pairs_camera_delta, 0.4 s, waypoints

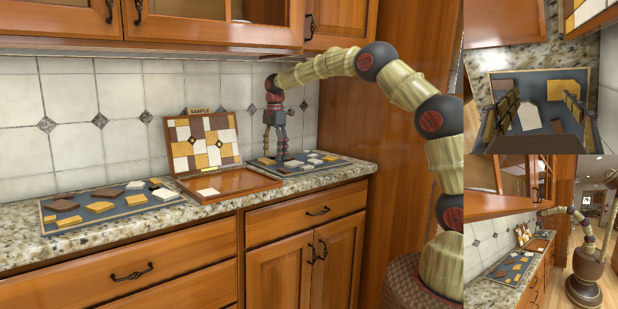R 172 -2 1246, 1 97 23, -48 -19 86, 92. Base. Camera 351, -2 -97 -23

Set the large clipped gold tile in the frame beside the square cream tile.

position x=-24 y=+0 z=+55 rotation rx=+0.6 ry=+0.1 rz=+0.1 | base forward=+0 left=+0 turn_left=+0.0
